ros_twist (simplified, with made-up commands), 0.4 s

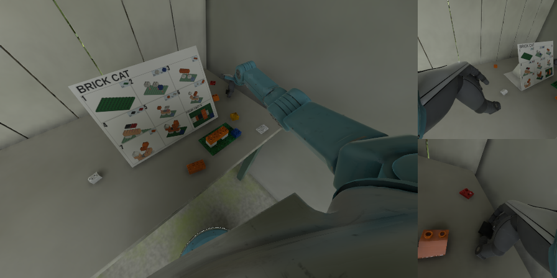R 744 -417 -4, 13 19 -97, 83 -56 0, 26, tips 16 18 106, 16 75 107, 6 43 74. L 378 414 233, 5 -70 -71, -100 -9 1, 34, tips 15 -13 124, 15 -80 125, 6 -44 74. Base. Camera 183 -31 487, 53 -25 -81, -43 -90 0

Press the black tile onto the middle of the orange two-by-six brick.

right_twist: {linear: {x: 0.000, y: 0.000, z: 0.000}, angular: {x: 0.00, y: 0.00, z: 0.00}}
right_gripper: {position: 0.019}
right_thumb: {thumb_x: 0.003, thumb_y: 0.011, thumb_z: 0.000}
right_index: {index_x: 0.001, index_y: -0.019, index_z: -0.001}
right_middle: {middle_x: 0.000, middle_y: 0.000, middle_z: 0.000}
left_twist: {linear: {x: 0.000, y: 0.000, z: 0.000}, angular: {x: 0.00, y: 0.00, z: 0.00}}
left_gripper: {position: 0.034}
left_thumb: {thumb_x: 0.000, thumb_y: 0.000, thumb_z: 0.000}
left_index: {index_x: 0.000, index_y: 0.000, index_z: 0.000}
left_middle: {middle_x: 0.000, middle_y: 0.000, middle_z: 0.000}
cmd_vel: {linear: {x: 0.000, y: 0.000}, angular: {z: 0.000}}
